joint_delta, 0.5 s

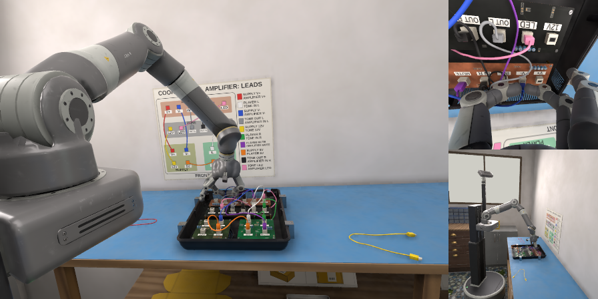R joints -24 61 -31 91 -98 -48 31, 701 77 56, 18 23 -96, -40 91 14, 4, tips 0 -15 159, 30 93 176, 0 12 161, -30 94 177. Torso joints 892. Base. Camera -128 -424 437, 85 50 -19, 49 -87 -8

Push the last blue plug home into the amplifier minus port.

R484523477458451455596496t500512492i500501500m500481488r500501500 B500500500
